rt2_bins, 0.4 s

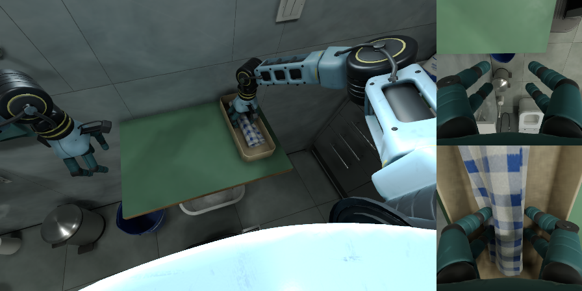R 547 -237 873, 0 0 -100, -2 100 0, 45, tips 19 -31 131, 19 30 131, -19 30 131, -19 -30 131. L 417 230 1022, 0 0 -100, -100 0 0, 52, tips 19 34 131, 19 -34 131, -19 -34 131, -19 34 131. Base. Camera 120 -18 1457, 50 -14 -86, -27 -96 0

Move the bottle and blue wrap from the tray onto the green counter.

0 128 128 128 128 128 128 168 128 132 128 128 124 128 128 124 128 128 132 128 128 128 128 128 128 128 137 128 128 128 128 128 128 128 128 128 128 128 128 128 128 128
